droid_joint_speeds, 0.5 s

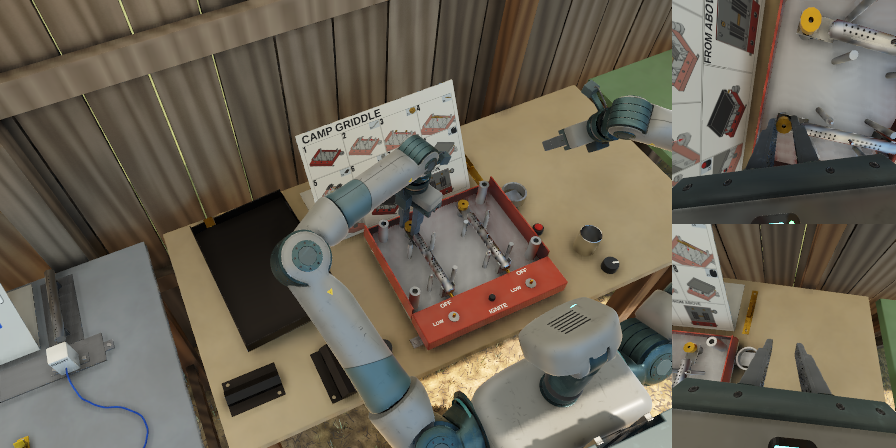R joints 150 58 -114 115 -79 83 53, 565 -342 191, 57 0 -82, 0 -100 0, 39. L joints 123 20 -101 94 -60 89 5, 561 44 66, 1 0 -100, -92 -40 -1, 24. Torso joints 440. Base. Camera -149 462 1239, 55 -18 -82, -37 -93 -5

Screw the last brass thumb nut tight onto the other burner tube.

[0.00, 0.00, 0.00, 0.00, 0.00, 0.00, 0.00, 0.69, 0.08, -0.01, -0.11, 0.01, 0.07, -0.07, 0.53, 0.85, 0.000, 0.000, 0.000, 0.000]
